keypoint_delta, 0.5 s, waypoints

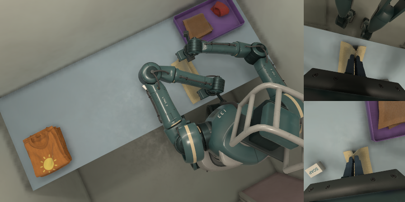R 175 1154 399, -10 99 13, 89 3 45, 5. L 283 1153 193, -3 100 -1, -89 -3 -45, 5. Base. Camera 2061, 0 99 13, 100 0 0

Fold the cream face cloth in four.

R498459499486497492486501493 L499460501487496492479499488 B500500500
